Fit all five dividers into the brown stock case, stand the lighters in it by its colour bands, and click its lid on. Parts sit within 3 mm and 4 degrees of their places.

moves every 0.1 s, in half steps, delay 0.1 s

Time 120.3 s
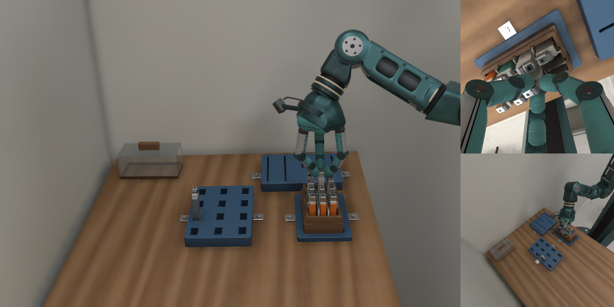C526 R538648527500600498589500546009t500487651i510506652m489507652e610613510

Rm518488488
Rt500510495i487492492m514491491
R500502500t500504498i495497497m505497497
R500506500t500499500i501500500m499500500
R500506500t500499500i501501500
Rt500498500i501501500m499501500
Rt500498500i502501500m499501500
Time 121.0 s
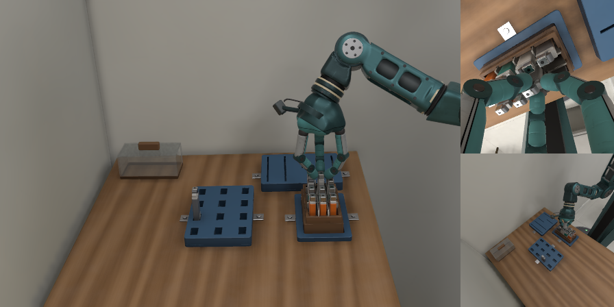C526 R538649527500600498589501545013t500484652i512507652m487508652e610613510

Rm498501500
R500494500
R497490499i503502500m498501500
R484488499t500499500
R465492497i503502500
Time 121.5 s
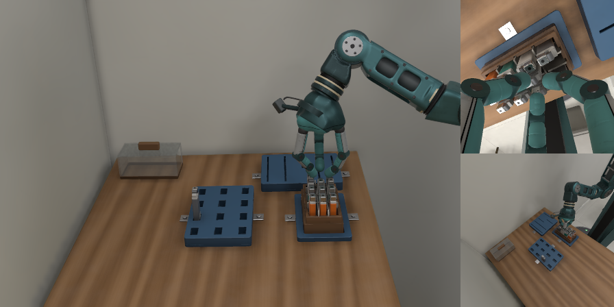C526 R537648527500600498589501545018t500483652i514508652m485509652e610613510

R435494494m499501500
R409496491t500499500
R397496490
R395496489503500501500
R397496490
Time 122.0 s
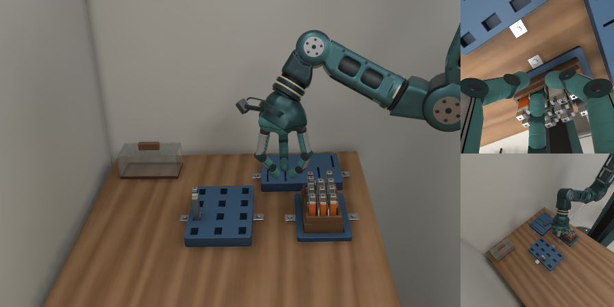C526 R520646525501600498589500546021t500481652i517510652m483510652e594610514

R399496489
R397498490
R397498490
R397500490
R402504490
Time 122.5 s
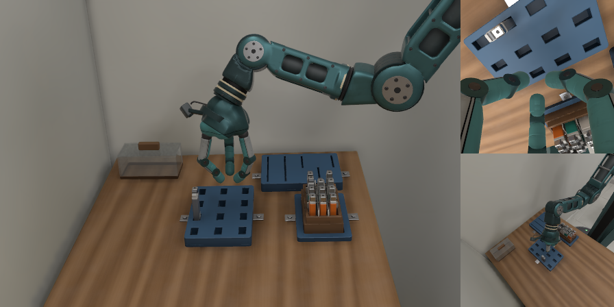C526 R489646522501600499589499546022t500481652i517510652m483510652e570600517

R423506493
R451510495
R478520500
R494526501
R501520502
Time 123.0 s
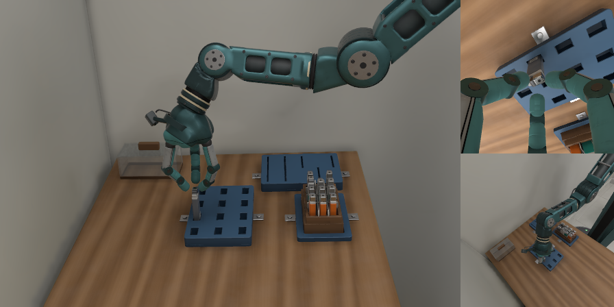C526 R475649520501600500589499546022t500481652i517510652m483510652e555589518

R500508500501500502500
R500502500
hold
Rt500501500i498499500m502499500
R500504500t500504500i496498500m504498500
R500508500
